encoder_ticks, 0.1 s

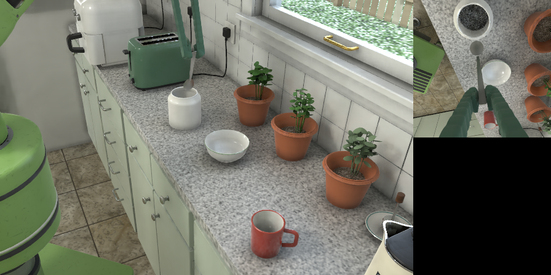R joints 22 47 60 -25 89 -57, 608 -360 312, -39 -30 -87, 63 -78 -1, 13. Torso joints 108. Camera -518 -779 768, 80 26 -54, 32 -95 1
2295,2586,2729,1763,3058,1404,13,108

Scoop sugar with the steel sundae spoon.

2265,2631,2650,1764,3105,1417,0,108
